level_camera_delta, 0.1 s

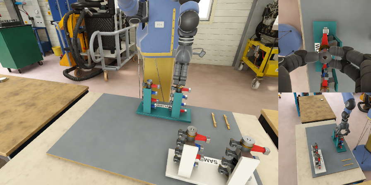R 193 313 625, 0 100 0, -34 0 -94, 19, tips 0 -23 158, 15 18 160, -15 19 160. Base. Camera 525, -1 51 86, 100 1 0

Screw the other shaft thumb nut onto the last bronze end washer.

R501501500500501500485t500505498i500495498m500494497 B500500500
